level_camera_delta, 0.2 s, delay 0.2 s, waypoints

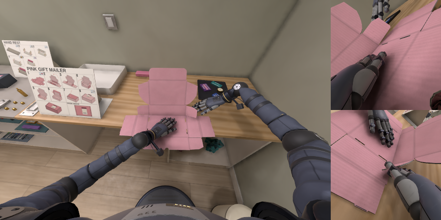R 277 548 452, 0 100 1, -100 0 10, 28, tips 57 104 74, 25 141 101, 4 153 102, -18 145 98, -40 121 88. L 1 618 342, 21 94 26, -61 33 -72, 29, tips 56 -104 74, 27 -143 97, 4 -154 102, -18 -144 98, -40 -123 85. Base. Head 0 49. Camera 1374, 0 75 66, 100 0 0

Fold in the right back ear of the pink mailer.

R484492475498505495499t499500500i502504494m500500500r500499501l499502497 L496516497493500506486i501506506m499518516r501504505l500499500 B500500500
